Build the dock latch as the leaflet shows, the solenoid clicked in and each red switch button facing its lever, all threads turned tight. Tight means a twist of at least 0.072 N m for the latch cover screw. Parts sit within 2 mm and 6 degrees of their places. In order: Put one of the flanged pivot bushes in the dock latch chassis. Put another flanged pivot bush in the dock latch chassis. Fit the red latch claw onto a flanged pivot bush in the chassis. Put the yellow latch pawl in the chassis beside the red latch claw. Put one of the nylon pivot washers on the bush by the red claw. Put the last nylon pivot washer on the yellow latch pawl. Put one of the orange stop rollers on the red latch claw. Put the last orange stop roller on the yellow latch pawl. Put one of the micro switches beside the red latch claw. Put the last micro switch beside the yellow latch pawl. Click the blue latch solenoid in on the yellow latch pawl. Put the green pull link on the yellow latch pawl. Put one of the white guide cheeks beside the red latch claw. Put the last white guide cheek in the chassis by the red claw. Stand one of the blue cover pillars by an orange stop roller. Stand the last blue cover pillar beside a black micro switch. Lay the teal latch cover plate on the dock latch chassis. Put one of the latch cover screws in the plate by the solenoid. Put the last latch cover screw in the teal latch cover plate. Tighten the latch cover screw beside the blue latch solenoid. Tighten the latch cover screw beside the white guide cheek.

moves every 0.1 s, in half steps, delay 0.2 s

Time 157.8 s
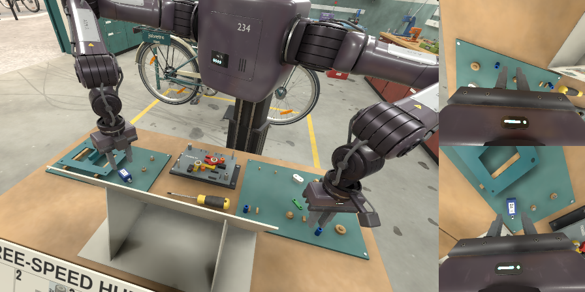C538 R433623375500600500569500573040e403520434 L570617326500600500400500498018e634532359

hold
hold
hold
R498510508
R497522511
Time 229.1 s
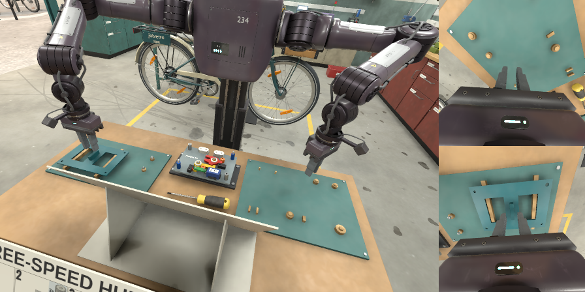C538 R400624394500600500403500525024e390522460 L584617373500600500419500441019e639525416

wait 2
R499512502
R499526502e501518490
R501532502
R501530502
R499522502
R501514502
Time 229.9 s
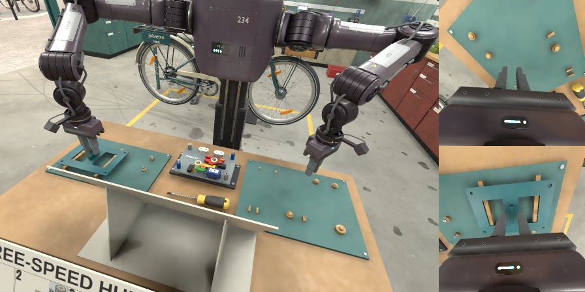C538 R400629394500600501403500525024e390525459 L584617373500600500419500441019e639525416

R501506502
hold
hold
R501500502499500502476
hold
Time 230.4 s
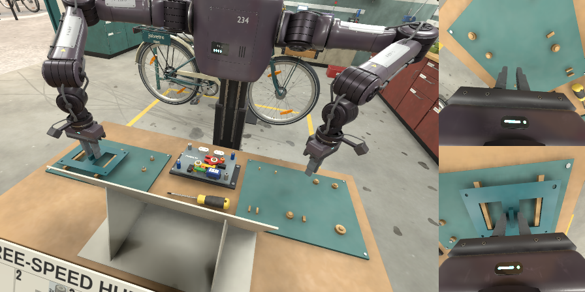C538 R399633394500600500403500525024e390526458 L584617373500600500419500441019e639525416

R501498502
hold
hold
hold
hold
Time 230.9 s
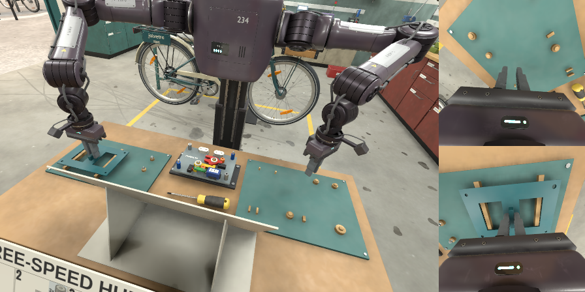C538 R400633394499600500403499525009e390526458 L584617373500600500419500441019e639525416

hold
R500488500
R499474502
R501452502
R506436502 L501498502
R525432501
R550442500
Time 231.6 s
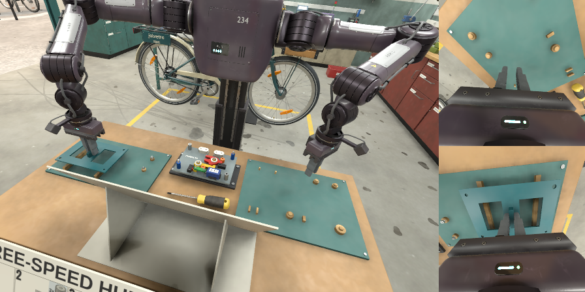C538 R399628394499600500403499525009e390525460 L584617373500600500419500441019e639525416

R575464499
R596486499
R606498500e514490452
R607498498e515490448
R605498498e522492440
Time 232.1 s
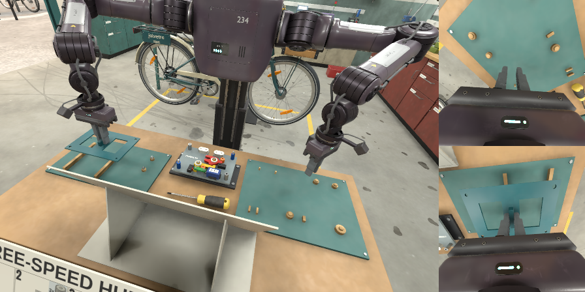C538 R415616394499600500403499525009e390522458 L584617373500600500419500441019e639525416

R604498500
R606498500
R604498500
R604498500
R606498500499500498500e553498428
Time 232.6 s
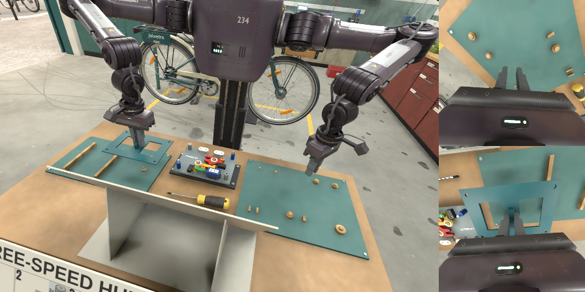C538 R445616393499600500403499525009e397520441 L584617373500600500419500441019e639525416

R606496500e563484429
R604496502e571480429
R602498501e578492434
R600498501e576504441
R588498499e573500453
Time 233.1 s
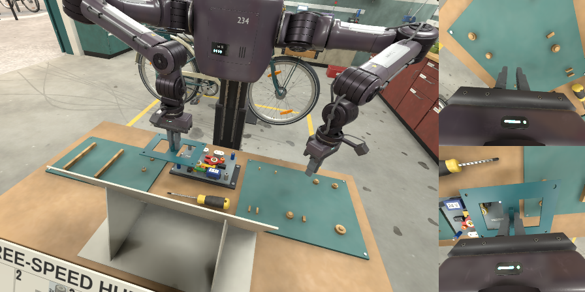C538 R474616393500600500403500525009e413518421 L584617372500600500419500441019e639525416

R573498499e572484463
R554504501e558488473
R535508502
R515510505
R501510502
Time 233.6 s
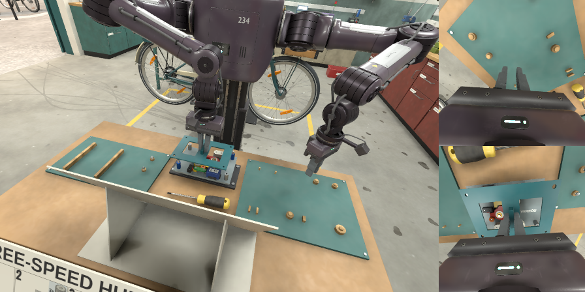C538 R497616392499600500403499525009e433516409 L584617372500600500419500441019e639525415

hold
hold
hold
hold
R499498502
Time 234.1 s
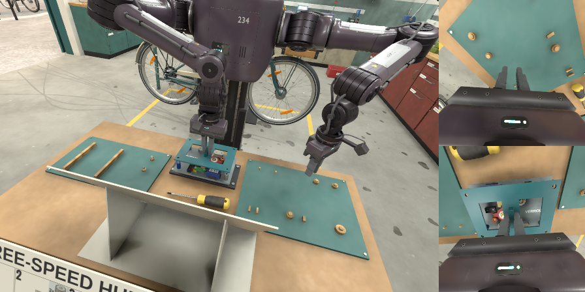C538 R499619392500600500403500525009e435518408 L584617372500600500419500441019e639525415

hold
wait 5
R497498503
hold
hold
R499496504
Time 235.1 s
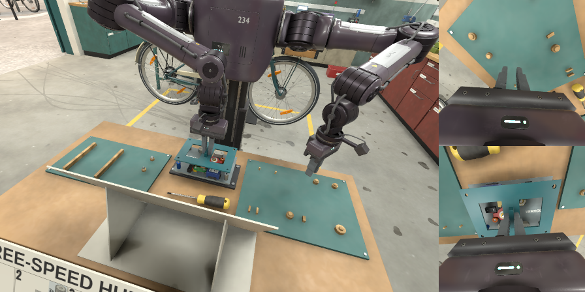C538 R499619392500600500403500525009e435518408 L584617372500600500419500441019e639525415

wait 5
R498504501
R498510501
R499510504
R499506504
hold
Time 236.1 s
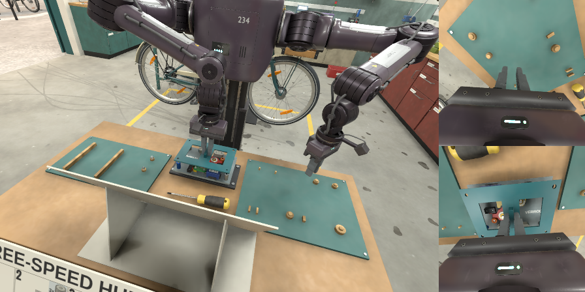C538 R499620392500600500403500525009e435519408 L584617373500600500419500441019e639525415

hold
hold
R498502501
R498506501
R499506504
R499506504500500500510
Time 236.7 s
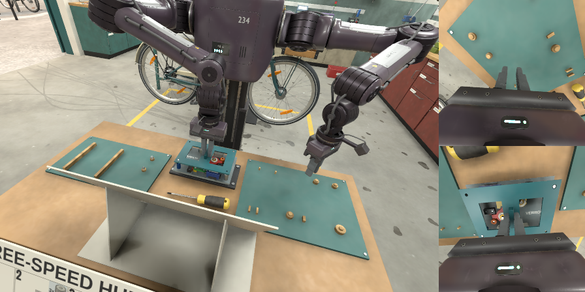C538 R499621392500600500403500525009e435520408 L584617373500600500419500441019e639525415

hold
hold
hold
hold
hold
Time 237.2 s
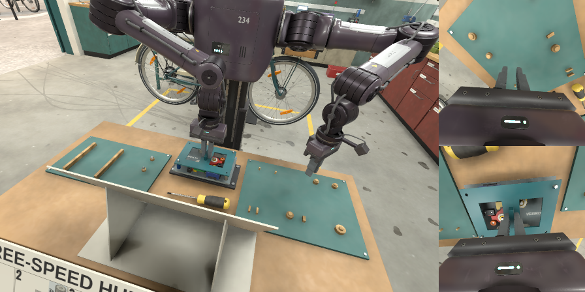C538 R499623392500600500403500525009e435520408 L584617373500600500419500441019e639525415

hold
hold
R498484501
R491468502500500500504
R463464497
R430470496500502500500
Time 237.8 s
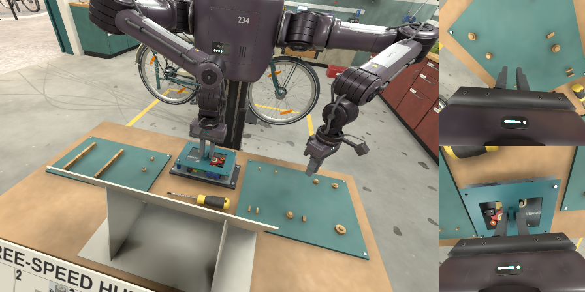C538 R499622392500600500403500525019e435520408 L584617372500600500419500441019e639525415

R409482492
R398494491500502500500e434486545
R397500490500504500500e435490550
R398500491e441494551
R398498491500502500500e447496553
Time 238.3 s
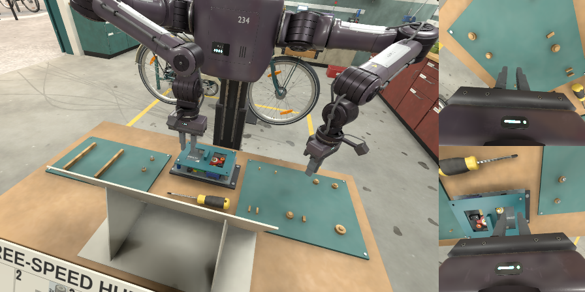C538 R480616390500600500403500526023e419515417 L584617373500600500419500441019e639525415

R400500491500504500500e454498551 L499498502
R402506492
R412514493499502502500
R441532495
R471548498
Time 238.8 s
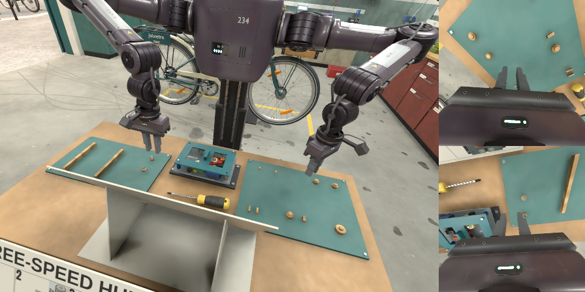C538 R453616387501600500404500529023e404514432 L584617372500600500419500441019e639525416

R492546500
R499536502
R501524502
R499514504
R499506502
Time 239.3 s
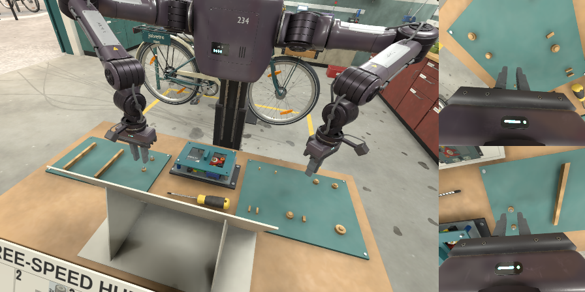C538 R444627385500600500404500530023e402519433 L584617372500600500419500441019e639525416

hold
hold
hold
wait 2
R499508502
R501518502
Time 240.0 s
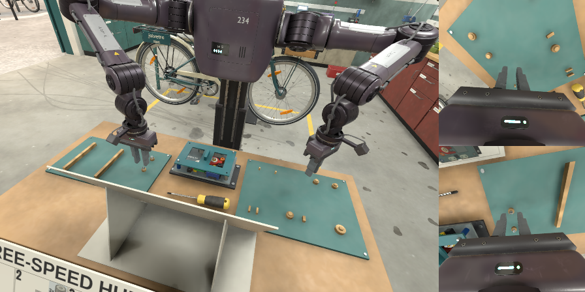C538 R445629385500600500404500530023e403520433 L584617372500600500419500441019e639525416

R501522502e502526494
R499522502
R499518504
R499510502
R499504502
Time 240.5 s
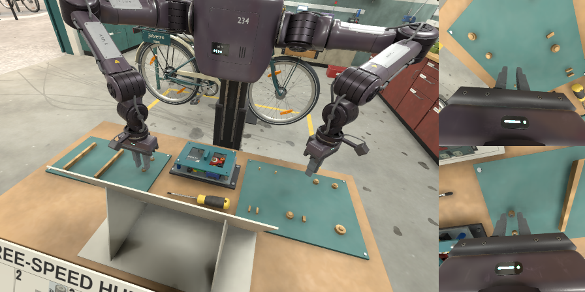C538 R445634385500600500404500530023e403524432 L584617372500600500419500441019e639525416

hold
R499498502500500500483
hold
hold
hold
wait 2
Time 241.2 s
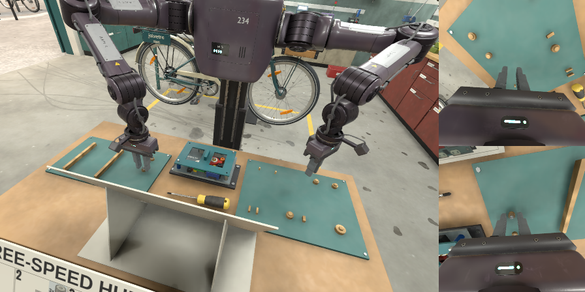C538 R445635385500600500404500530018e403525431 L584617372500600500419500441019e639525416

hold
hold
R499490502
R499476502
R499458504
R499444504
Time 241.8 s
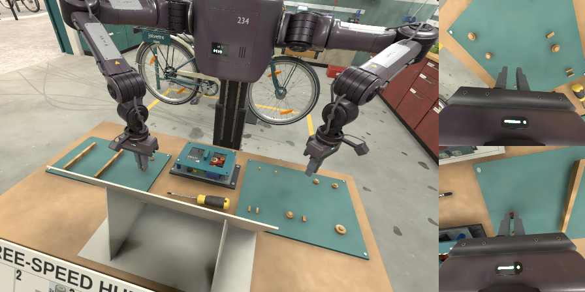C538 R445634385500600500404500530008e403525431 L584617372500600500419500441019e639525416

R499430502
R506424502
R532436497
R563456492
R585480488500498500500
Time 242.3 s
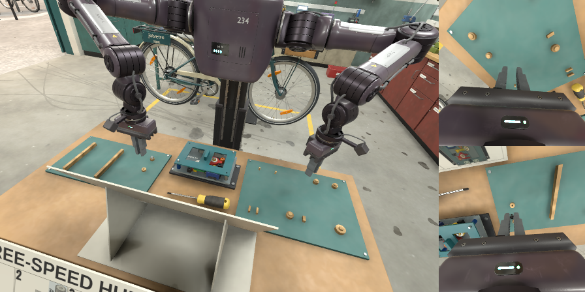C538 R446616385500600500405500530008e401518436 L584617373500600500419500441019e639525416

R596494485e557496436
R600500486500498500500e566496434
R600500488
R600498488501498498500
R598498487501496498500
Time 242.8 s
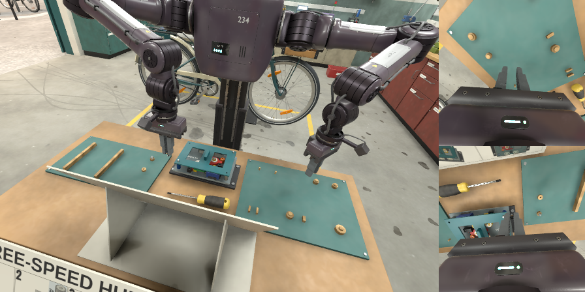C538 R471613381499600500404499528008e414515422 L584617372500600500419500441019e639525415

R596500487e578502454
R596498487e591484460
R596498487498498499500e591488467
R593498488e590500472
R580504490500498500500e575514479
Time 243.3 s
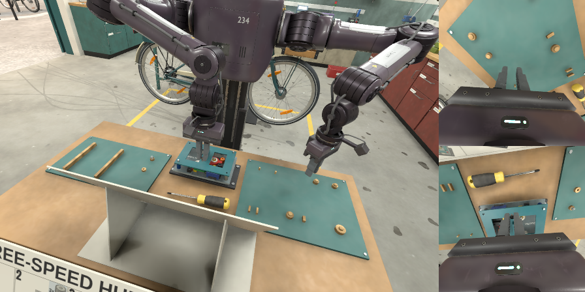C538 R499613377500600500404500526008e436515408 L584617372500600500419500441019e639525415

R563510492e563516485
R535520496
R513528500
R501522502
R498514501
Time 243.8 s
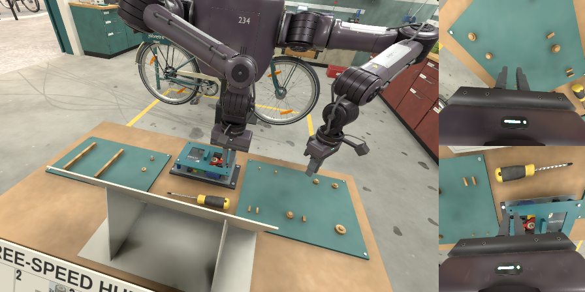C538 R516616374499600501403499525008e454517403 L584617372500600500419500441019e639525415

hold
R499500504
hold
hold
hold
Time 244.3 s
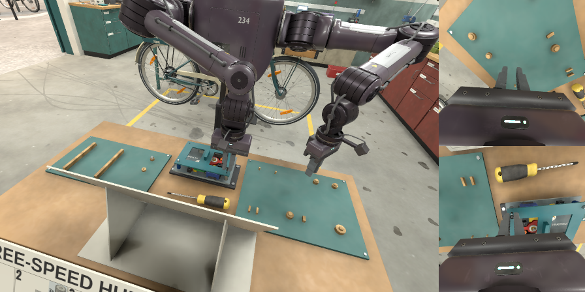C538 R516619374500600500403500525008e455519403 L584617372500600500419500441019e639525415

hold
hold
R498504499
R496510499
R498510501
R499508502
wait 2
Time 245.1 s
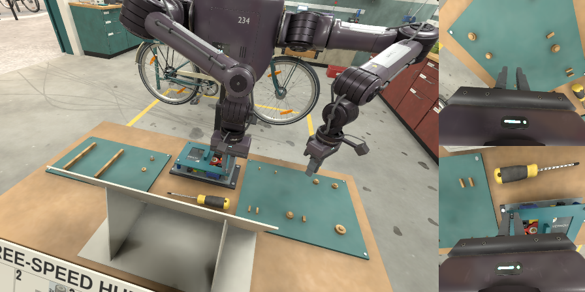C538 R516621373500600500403500525008e455520403 L584617372500600500419500441019e639525415

hold
R499502504
R499500504
R500500506
R500502506
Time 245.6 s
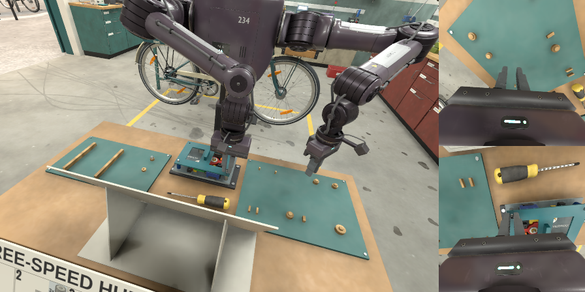C538 R516621373500600500403500525008e456520403 L584617372500600500419500441019e639525415

R498502506
hold
R498498501
R498498499
hold
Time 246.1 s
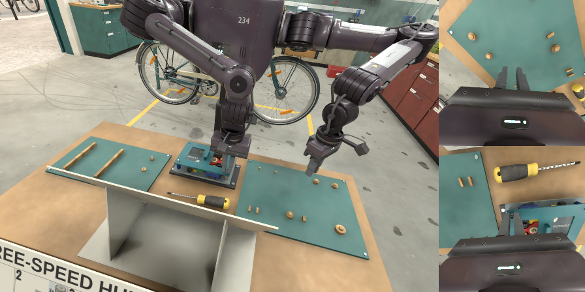C538 R516621374500600500403500525008e455521403 L584617372500600500419500441019e639525415

R499498502
R501498502
R501498504
hold
R498498506
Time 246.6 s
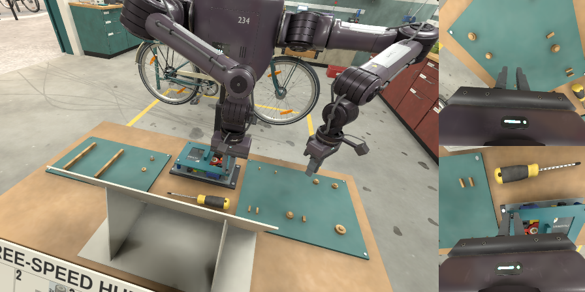C538 R516621373500600500403500525008e456521403 L584617372500600500419500441019e639525415

R497500503
hold
R498500501
hold
hold
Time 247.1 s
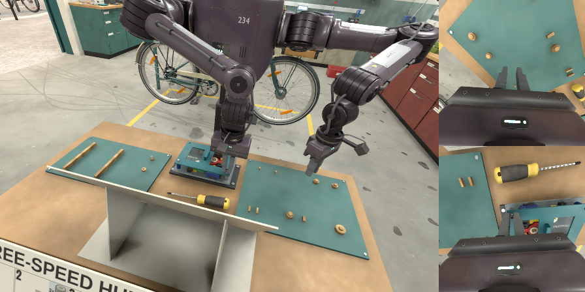C538 R516621374500600500403500525008e455521403 L584617372500600500419500441019e639525415

R499504504
R499506504
R499506502
R498504501
hold
hold
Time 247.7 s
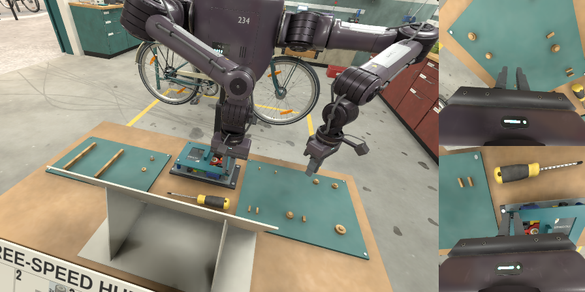C538 R516623374500600500403500525008e456522402 L584617372500600500419500441019e639525415

R497500503500498500507
hold
hold
hold
hold
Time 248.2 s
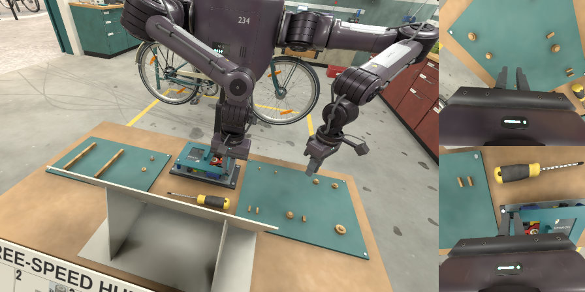C538 R516623374500600500403500524008e456522402 L584617372500600500419500441019e639525415

R499498502
hold
hold
R497480503
R489464507498498499508
R459464517498488499500
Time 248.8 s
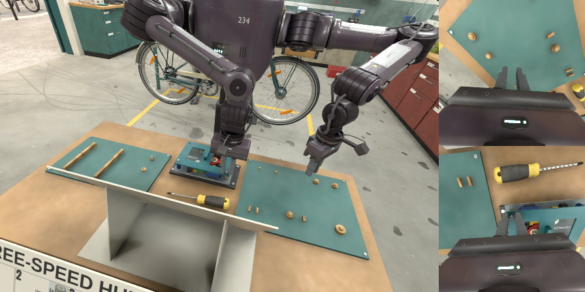C538 R516623374500600500403500524015e456522402 L584617372500600500419500441019e639525415

R426472530500476500500
R405484538500468500500
R398496541500466500500e417474532
R398500541502466501500e422472537
R400498541502466501500
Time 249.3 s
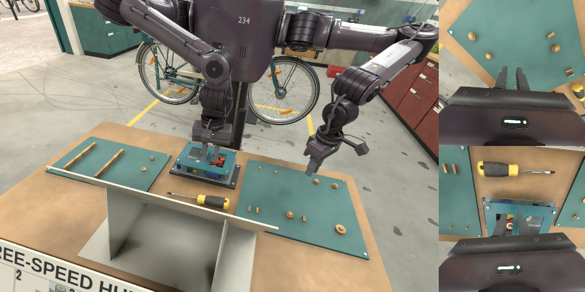C538 R499616380500600499400500505023e440515407 L584617372500600500419500441019e639525415

R400498541500464500500
R400500541500464500500
R398500541500466500500
R398500541500466500500
R403502540500466500500e432512574
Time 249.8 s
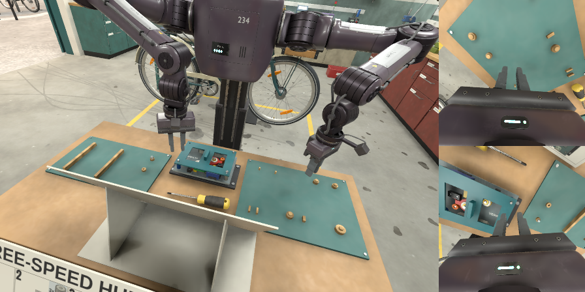C538 R472616391500600500404500471023e417509420 L584617372500600500419500441019e639525415

R410510536502468501500e435530572
R434530526502478501500e454552549
R462546516499488502500e474554524
R483550507499494502500e491544502
R498542501e501528490
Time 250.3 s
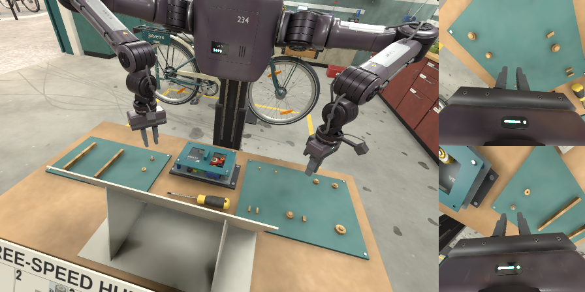C538 R449620399501600500415501447023e399515440 L584617373500600500419500441019e639525415

R501528502
R501516504
hold
R499500502
hold
